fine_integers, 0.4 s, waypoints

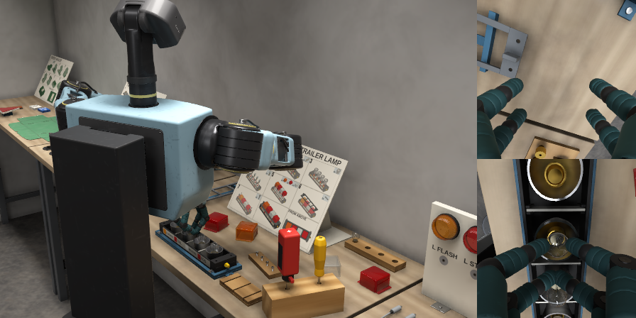R 330 77 926, 2 2 -100, 91 -41 1, 15, tips 19 -14 129, 19 17 130, -19 3 126, -19 -6 127. L 510 323 966, 0 0 -100, -100 4 0, 66, tips 19 41 130, 19 -42 131, -19 -41 131, -19 41 131. Base. Camera -893 -786 1666, 82 47 -33, 49 -87 -1
32978,7695,92646,-26364,-16979,-384,1492,1856,-1411,12857,1857,1701,13011,-1857,320,12599,-1857,-594,12657,50962,32301,96566,-21747,22659,4,6617,1906,4085,13038,1857,-4151,13065,-1857,-4122,13056,-1857,4135,13077,0,0,0

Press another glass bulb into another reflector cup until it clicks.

33086,7652,92723,-26433,-17015,-24,124,1865,1853,10749,1857,-3111,8961,-1857,-2984,9558,-1857,2835,9599,51126,32372,96478,-21666,22714,-35,6650,1903,4107,13038,1857,-4257,13049,-1857,-4244,13055,-1857,4218,13073,55,2,4
